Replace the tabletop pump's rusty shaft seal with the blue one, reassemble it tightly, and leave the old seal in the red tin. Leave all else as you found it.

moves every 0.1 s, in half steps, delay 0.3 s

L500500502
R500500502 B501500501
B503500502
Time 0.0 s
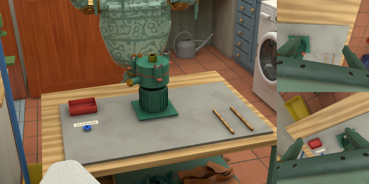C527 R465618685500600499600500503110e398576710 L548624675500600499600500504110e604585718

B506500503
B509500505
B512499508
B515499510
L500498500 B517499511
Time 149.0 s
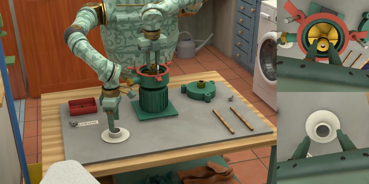C527 R469695567500600500483500402070e432623627 L511656616500600500595500530027e566590661

L502498502500618500500
L502498502500620502500
L502498502500620500500
L502498502500620500500
L502498502500620502500
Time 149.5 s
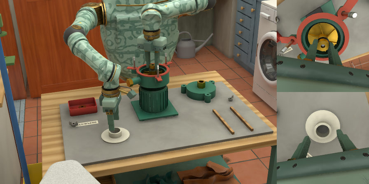C527 R469695567500600500483500402070e432623627 L511656616500600500583499444027e569598658

L502498502500620502500
L502498502500620500500
L502498502500620500500
L502498500500620502500
L500496500500620502500
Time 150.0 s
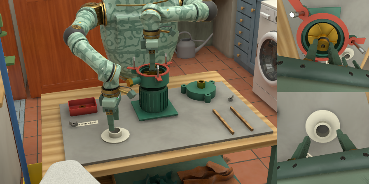C527 R469695567500600500483500402070e432623627 L511656616500600499475499403027e571612655

L500496500500618500500
L500496500500620502500
L500496500500620502500
L500496500500618502500e492510498
L500496500500620502500e500498500
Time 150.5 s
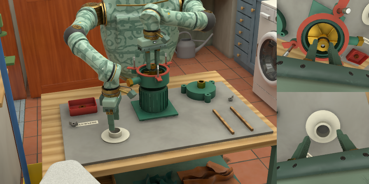C527 R469695567500600500483500402070e432623627 L511657616500600500402500480027e569623654

L498496500500620502500e500496500
L498498500500620502500e500498500
L498498500500620502500e498500500
R500500500 L498496502500618502500
L498496502502606502500
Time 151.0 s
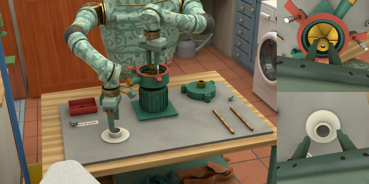C527 R470695567500600500483500402070e432623627 L512657616501600500439501579027e568624654

L498496502502588502500
L498496502502552502500
hold
hold
L498496502500500502500
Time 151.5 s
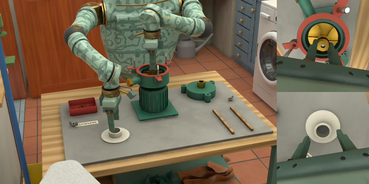C527 R469695567500600500483500402070e432623627 L512657616501600500519500598027e566629654

hold
hold
L498496502500500502513
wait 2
L497500503
L497500503500492500500
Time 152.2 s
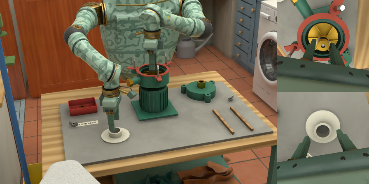C527 R470695567500600500483500402070e432623627 L512656616500600500521500598040e566629654

L500500502502450500500
L500498502502406500500
L500498502500386498500
L502498500500378498500e514462501
L502498500500380500500
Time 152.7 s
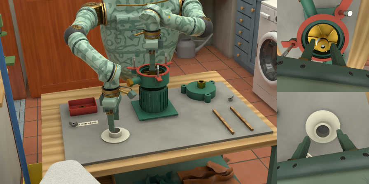C527 R469695567500600500483500402070e432623627 L511657616500600500496500600040e567627654

L500498502500380500500
L500498502500380500500
L500498502500382500500
L500498500500382500500
L500498500500380498500
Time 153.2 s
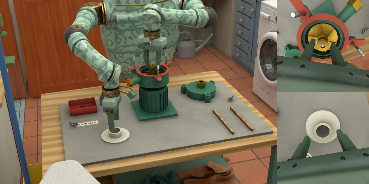C527 R470695567500600500483500402070e432623627 L511656616500600500404500529040e571614655

L502498502500382498500
L500498502500382500500
L500498502500382500500
L502500500500382500500
L500500500500380500500
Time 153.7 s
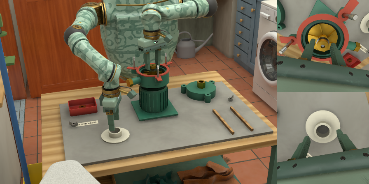C527 R469695567500600500483500402070e432623627 L511656616500600499432500427040e571603657

L500498502500380500500
L500498502500380500500e482452517
L502498502500382500500
L502498500500380500500e486478507
L500498502502380500500e496500499
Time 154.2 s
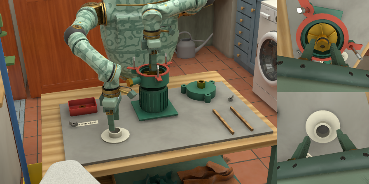C527 R469695567500600500483500402070e432623627 L511657616500600499535499406040e568592660

L500498502502382500500e500504498
L500498500500382500500e500500500
L500498502500380500500e502500500
L500500502500386500500e498502498
L502498500500416500500e500498500
